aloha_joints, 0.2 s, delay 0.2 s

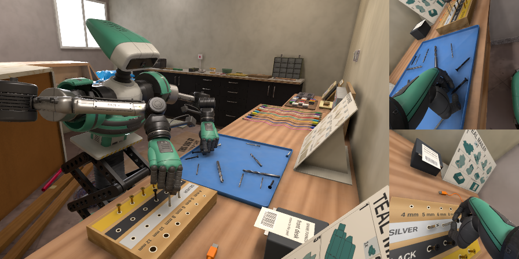R joints 140 62 -121 116 60 -85 86, 563 -317 81, 2 -14 -99, 82 -57 10, 0, tips 17 36 106, 19 52 108, 7 44 67, -10 41 60, -22 41 54. L joints 73 62 -58 129 76 -69 14, 440 109 0, -11 2 -99, -64 76 8, 6, tips 17 -31 107, 18 -61 107, 6 -43 74, -10 -40 66, -22 -39 59. Torso joints 135. Base. Camera 862 -737 426, -46 83 -32, 87 49 4
[1.267, 1.082, -1.012, 2.260, 1.327, -1.197, 0.246, 0.06, 0.017, -0.031, 0.107, 0.018, -0.061, 0.107, 0.006, -0.043, 0.074, -0.010, -0.040, 0.066, -0.022, -0.039, 0.059, 2.441, 1.086, -2.109, 2.020, 1.056, -1.491, 1.501, 0.00, 0.017, 0.036, 0.106, 0.019, 0.052, 0.108, 0.007, 0.044, 0.067, -0.010, 0.041, 0.060, -0.022, 0.041, 0.054, 0.135, 0.000, 0.000, 0.000]

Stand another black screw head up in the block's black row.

[1.264, 1.082, -1.016, 2.259, 1.325, -1.198, 0.245, 0.00, 0.017, -0.036, 0.107, 0.018, -0.058, 0.109, 0.006, -0.043, 0.074, -0.010, -0.041, 0.066, -0.021, -0.039, 0.059, 2.420, 1.087, -2.116, 2.024, 1.035, -1.480, 1.519, 0.00, 0.018, 0.040, 0.105, 0.020, 0.048, 0.106, 0.007, 0.044, 0.066, -0.010, 0.042, 0.057, -0.021, 0.041, 0.053, 0.135, 0.000, 0.000, 0.000]
